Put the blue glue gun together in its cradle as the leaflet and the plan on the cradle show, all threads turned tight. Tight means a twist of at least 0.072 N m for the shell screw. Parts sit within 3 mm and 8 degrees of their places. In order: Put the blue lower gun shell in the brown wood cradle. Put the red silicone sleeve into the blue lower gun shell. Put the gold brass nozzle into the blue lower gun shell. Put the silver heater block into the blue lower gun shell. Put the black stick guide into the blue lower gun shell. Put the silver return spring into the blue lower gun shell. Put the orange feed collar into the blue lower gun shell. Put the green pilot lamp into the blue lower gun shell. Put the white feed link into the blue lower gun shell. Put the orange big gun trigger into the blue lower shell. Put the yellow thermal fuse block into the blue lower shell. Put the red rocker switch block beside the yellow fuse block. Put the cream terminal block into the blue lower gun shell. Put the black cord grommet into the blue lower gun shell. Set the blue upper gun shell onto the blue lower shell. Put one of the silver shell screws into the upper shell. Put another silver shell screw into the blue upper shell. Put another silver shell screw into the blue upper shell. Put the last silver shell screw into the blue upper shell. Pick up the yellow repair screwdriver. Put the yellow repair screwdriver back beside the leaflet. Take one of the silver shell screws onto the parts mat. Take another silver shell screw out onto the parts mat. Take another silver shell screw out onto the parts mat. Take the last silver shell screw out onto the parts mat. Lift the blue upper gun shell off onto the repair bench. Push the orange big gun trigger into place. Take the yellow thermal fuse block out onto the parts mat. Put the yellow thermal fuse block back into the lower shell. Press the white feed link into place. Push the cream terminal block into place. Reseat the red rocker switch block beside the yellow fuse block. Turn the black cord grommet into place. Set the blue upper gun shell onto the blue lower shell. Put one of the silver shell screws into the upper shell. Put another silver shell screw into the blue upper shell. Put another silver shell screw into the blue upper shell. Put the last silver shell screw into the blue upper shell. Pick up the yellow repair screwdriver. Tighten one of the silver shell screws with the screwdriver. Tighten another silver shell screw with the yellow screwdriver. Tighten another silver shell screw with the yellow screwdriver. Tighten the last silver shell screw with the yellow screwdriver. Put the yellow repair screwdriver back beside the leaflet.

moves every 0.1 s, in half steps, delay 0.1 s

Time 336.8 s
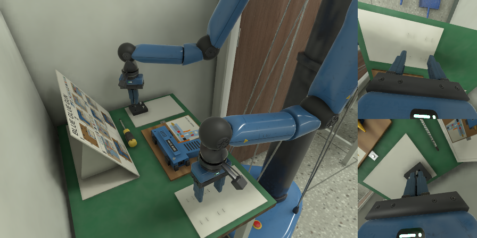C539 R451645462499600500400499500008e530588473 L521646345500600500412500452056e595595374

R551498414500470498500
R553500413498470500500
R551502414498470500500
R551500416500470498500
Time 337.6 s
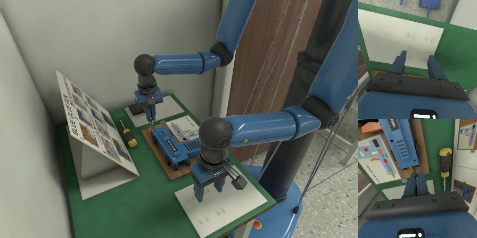C539 R473643425500600500410500456008e543591465 L521646345500600500412500452056e595595374

R506518490500496500500
hold
hold
hold
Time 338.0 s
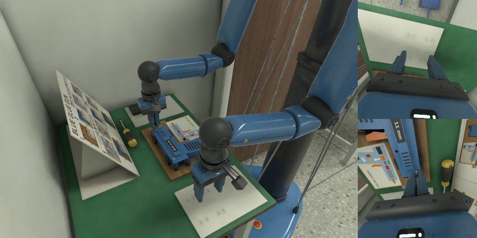C539 R475647422500600500412500453008e543591464 L521646345500600500412500452056e595595374

hold
hold
hold
R498500500
R498502498
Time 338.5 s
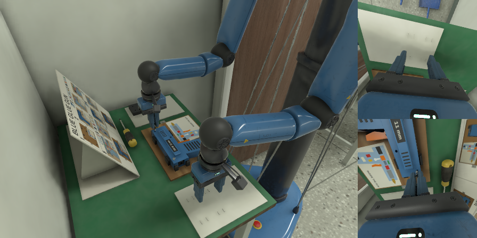C539 R475647422500600500412500453008e543591464 L521646345500600500412500452056e595595374

hold
hold
R500504500
R500508500
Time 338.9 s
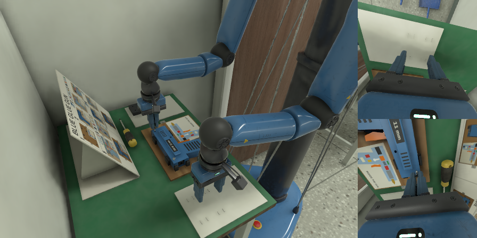C539 R475647422500600500412500453008e543591464 L521646345500600500412500452056e595595374

hold
hold
R500500500
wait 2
R500506500
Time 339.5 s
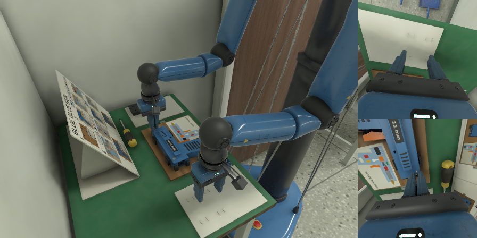C539 R475648422500600500412500453008e543591464 L521646345500600500412500452056e595595374

R500510500
R500510500
R500510500498500500510
R500506500498500500508
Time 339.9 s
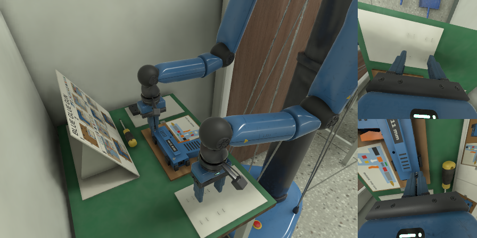C539 R475650421500600500412500453008e543591464 L521646345500600500412500452056e595595374

R502502502500500500500
hold
R500498500
hold
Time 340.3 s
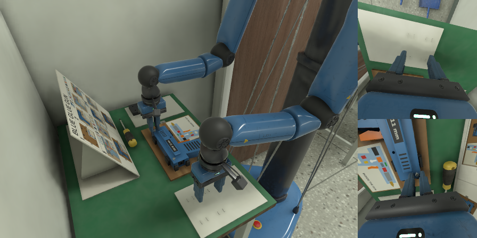C539 R475651422500600500412500453016e543591464 L521646345500600500412500452056e595595374

hold
R500500500
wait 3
R498476506500498500500
R494454516500494500503
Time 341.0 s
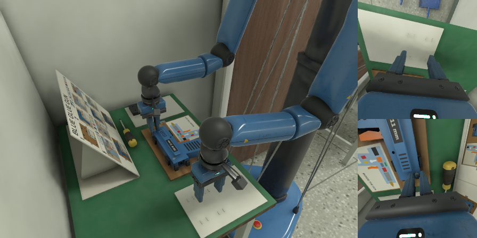C539 R475650422500600500412500452016e543591464 L521646345500600500412500452056e595595374

R484460548500486500500
R475478582500474500500
R469492598500468500500
R467500602502468500500
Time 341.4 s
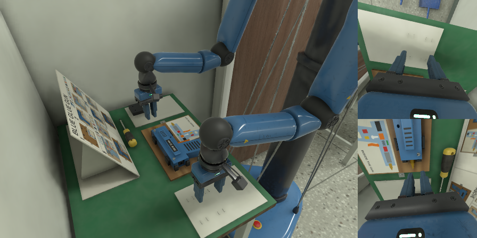C539 R471643435500600499420499440019e543592467 L522646344500600500412500452056e595595374

R467500602502468500500
R467500600500468500500
R467506596500468500500
R471512586502472500500
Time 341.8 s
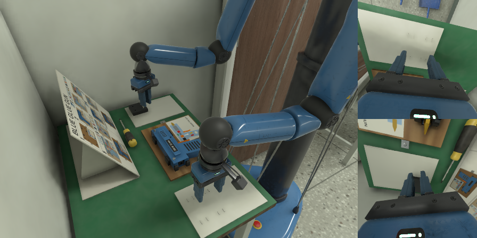C539 R463643457500600499437499422019e542592473 L521646345500600500412500452056e595595374

R483524556502482500500
R492534526502492500500
R498522508
R500506500
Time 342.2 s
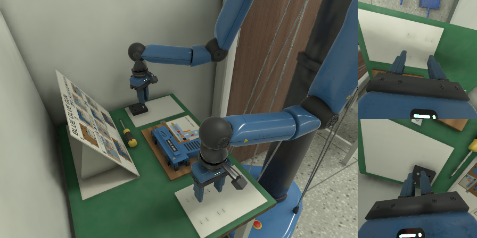C539 R460649468501600500447500415019e539591476 L521646345500600500412500452056e595595374

hold
hold
hold
hold
hold
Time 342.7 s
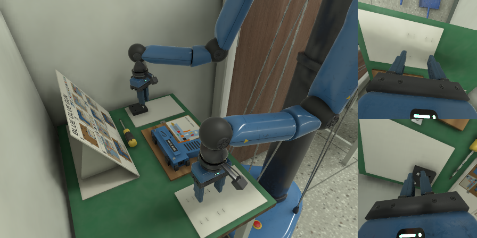C539 R459649468500600500447500415019e539591476 L521646345500600500412500452056e595595374

R500516498500498500500
R500532498
R500534500500498500500
R500530500
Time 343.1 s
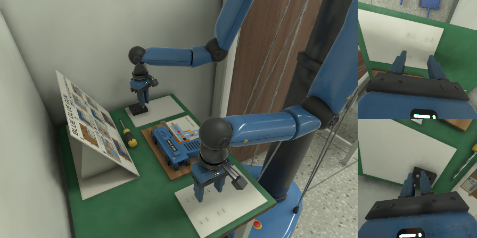C539 R459653468501600500447500415019e539591476 L521646345500600500412500452056e595595374

R500518500
hold
hold
R502500500500500502481
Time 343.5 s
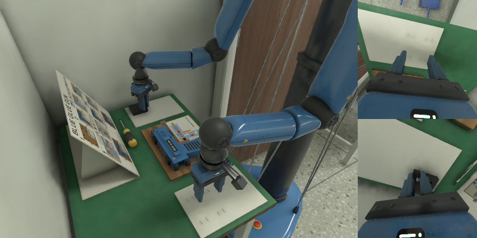C539 R459657468500600500448500415019e538591476 L521646345500600500412500452056e595595374

hold
hold
hold
hold
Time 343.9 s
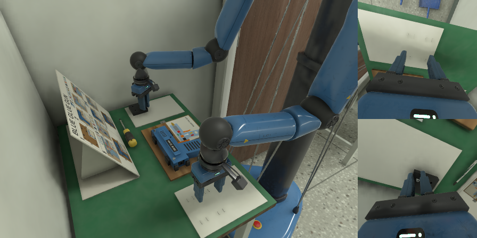C539 R460657468500600500448500415017e539591476 L521646345500600500412500452056e595595374

hold
hold
hold
R500474502
R502450498500498500500
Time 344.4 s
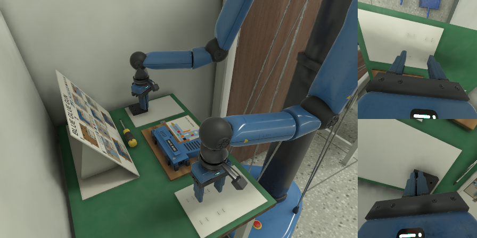C539 R460656468500600500448500415008e539591476 L521646345500600500412500452056e595595374

R512438482500490498500
R524438462500480498500
R537460440500468500500
R551488422500456500500
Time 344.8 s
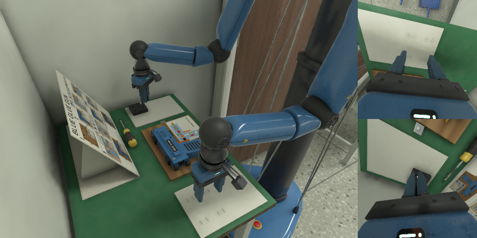C539 R463643462499600500458500409008e541592475 L521646345500600500412500452056e595595374

R555498413500452500500
R555500411500452498500
R555502413498452498500
R553500413498452500500
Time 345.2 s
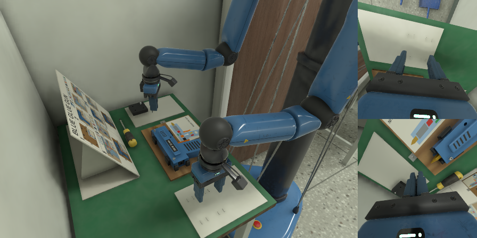C539 R475643443500600501493501400008e549593472 L522646345500600500412500452056e595595374

R553500413498454500500
R555500413500454498500
R553500413500454500500
R549502420498456500500
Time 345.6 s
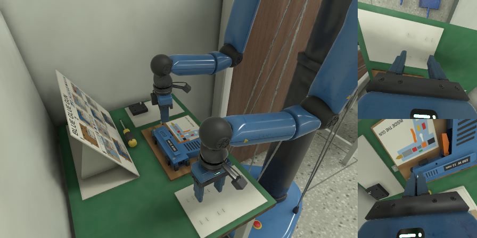C539 R488643424500600501529501404008e553594469 L521646345500600500412500452056e595595374

R533514446498470498500
R516524474498486498500
R506518490498494500500
hold
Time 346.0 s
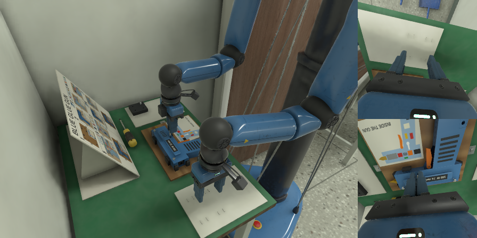C539 R494646413500600500547500412008e553594467 L521646344500600500412500452056e595595374

hold
hold
hold
hold
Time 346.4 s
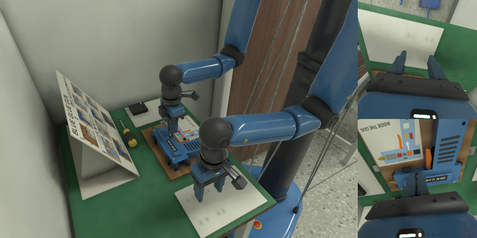C539 R494646413500600499548499412008e553594467 L521646345500600500412500452056e595595374

hold
R500502500
R502502500502500500500
hold
R500500500
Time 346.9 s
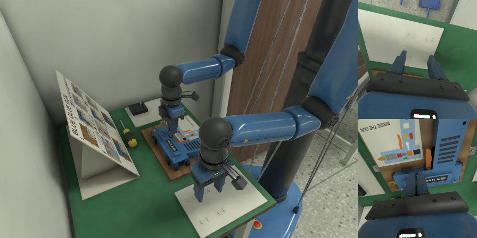C539 R494647413500600500547500412008e553594467 L521646345500600500412500452056e595595374

R500502500
R500504500
R500506500
R500506502
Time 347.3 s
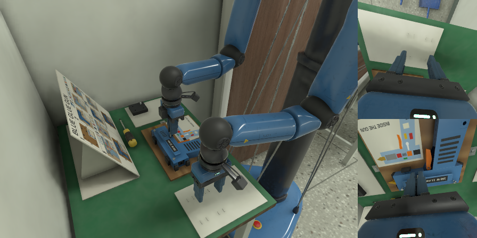C539 R494647413500600500547500412008e553594467 L521646345500600500412500452056e595595374

hold
hold
hold
R500506500
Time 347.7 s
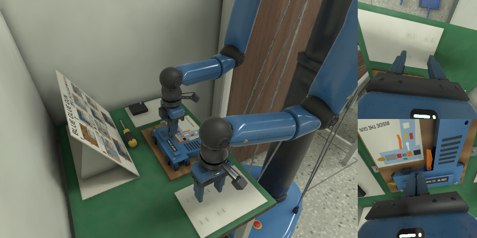C539 R494648413500600500547500412008e553594467 L521646345500600500412500452056e595595374

R500512500
R500512500
R500508500500500500510
R502504500500500500508
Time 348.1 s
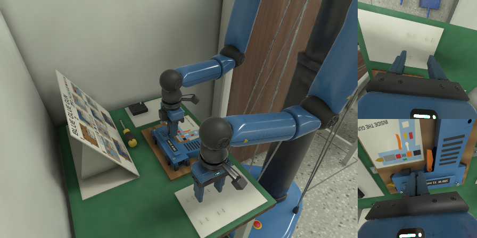C539 R494650413500600500547500412008e553594467 L521646345500600500412500452056e595595374

hold
R500500500
hold
hold
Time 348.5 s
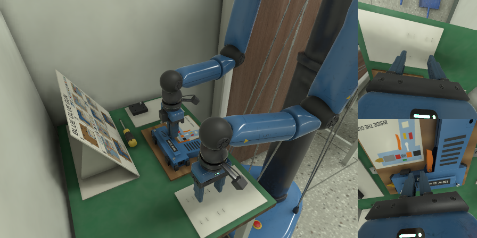C539 R494651413500600500547500412016e554594467 L521646345500600500412500452056e595595374

hold
hold
R498474504500504500500
R490454514500512500503
R472462544500532500500
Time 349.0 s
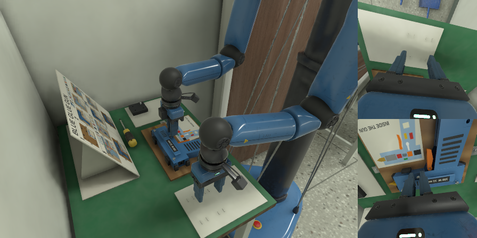C539 R493647414500600500545500411016e553594467 L521646345500600500412500452056e595595374

R455478572500552500500
R445490589500564500500
R443498593500566500500
R443500591500566500500
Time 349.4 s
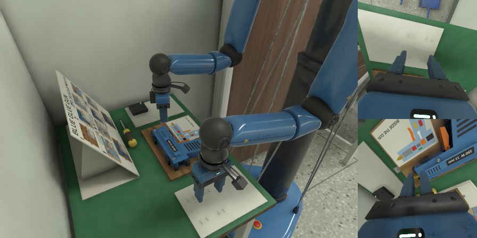C539 R483643430500600500506500400019e552594470 L521646345500600500412500452056e595595374

R441500591500566500500
R441500591502566500500
R443500591502566500500
R443500591502568502500
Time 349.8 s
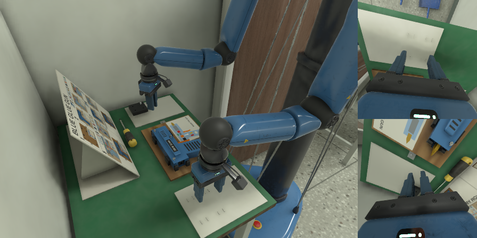C539 R470643450501600499456500410019e547593472 L521646345500600500412500452056e595595374

R443500591502566502500
R443504587502562500500
R449512578500556500500
R466524552500538502500
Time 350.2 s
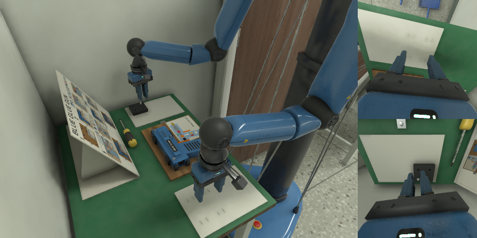C539 R457644470501600500419500442019e538591476 L521646345500600500412500452056e595595374

R486532522502518502500
R498522506
R500506500500500500500
hold
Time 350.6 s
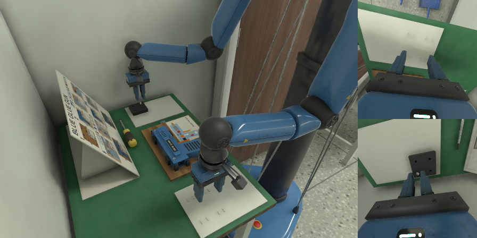C539 R454649475500600500412500453019e534590477 L521646345500600500412500452056e595595374

hold
hold
hold
hold
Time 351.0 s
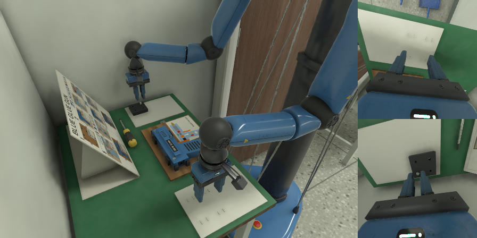C539 R454649475500600500412500453019e534589478 L521646345500600500412500452056e595595374

R500516498500502500500
R500532498500504500500
R500536500
R500530500
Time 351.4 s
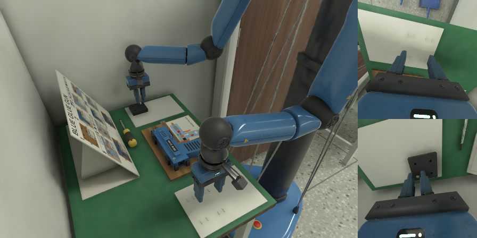C539 R454654475500600500411500455019e534589477 L521646345500600500412500452056e595595374

R500518500
hold
hold
R500498500500500500481
hold
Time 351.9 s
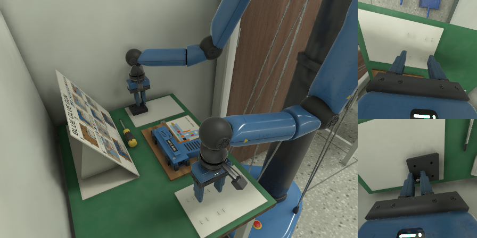C539 R454657475500600500411500455019e533589477 L521646345500600500412500452056e595595374

hold
hold
hold
hold
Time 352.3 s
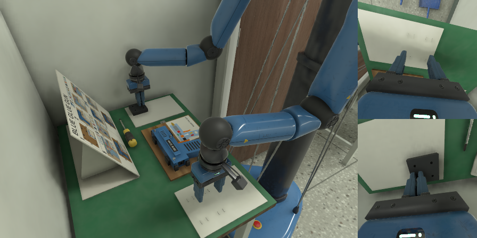C539 R454657475500600500411500455008e533589477 L521646345500600500412500452056e595595374

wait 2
R502474500
R504448496
R518436482500492500500
R538438462500484500500
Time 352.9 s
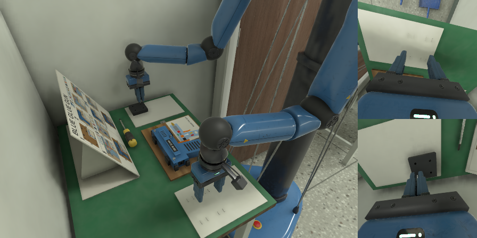C539 R455649474500600500411500454008e534590477 L521646345500600500412500452056e595595374

R557462441500478500500
R571488427500472500500
R577500423500468498500
R577502423500468498500
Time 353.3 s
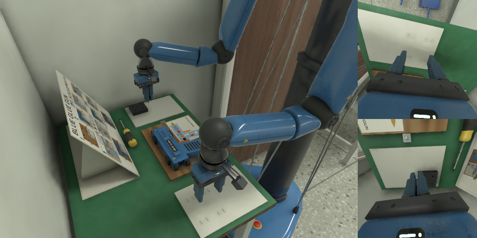C539 R468643461499600500421500438008e545593475 L521646345500600500412500452056e595595374

R577502421500468500500
R577502421500468500500
R575500421498468498500
R575500421498468498500
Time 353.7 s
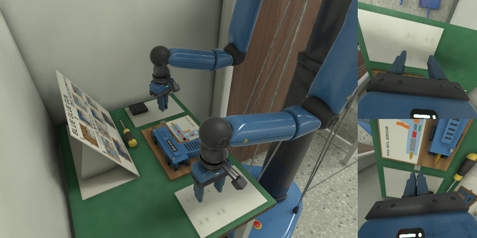C539 R485643443499600501439500421008e557595475 L521646345500600500412500452056e595595374

R575502421500468498500
R575502421500468500500
R575500421498470500500
R575500421498470498500
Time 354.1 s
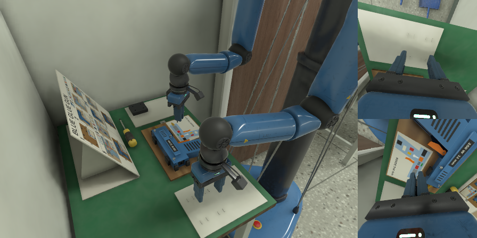C539 R502643426499600501460501408008e563595476 L521646345500600500412500452056e595595374

R575500421498468498500
R575500421498468498500
R575502421500470498500
R569504427500472500500
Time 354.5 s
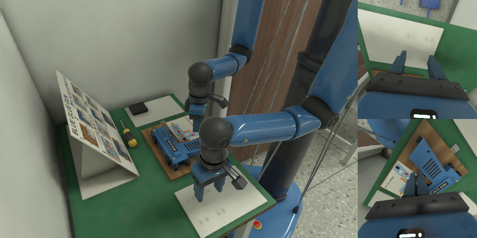C539 R519643409500600500483500401008e564595475 L521646345500600500412500452056e595595374

R550514448498478500500
R528524472498488498500
R510518488
hold
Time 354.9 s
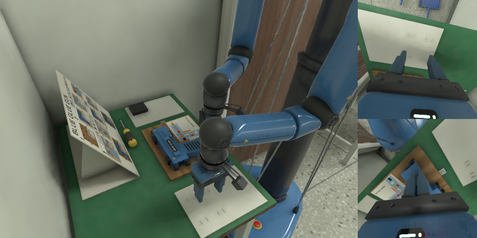C539 R529646399500600500497500400008e563595471 L522646344500600500412500452056e595595374

hold
R500500500
hold
hold
hold
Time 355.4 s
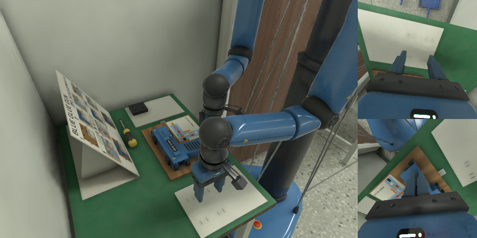C539 R529647399500600500496500400008e563595471 L521646345500600500412500452056e595595374

R502500500
R502502498
hold
hold
R500504500
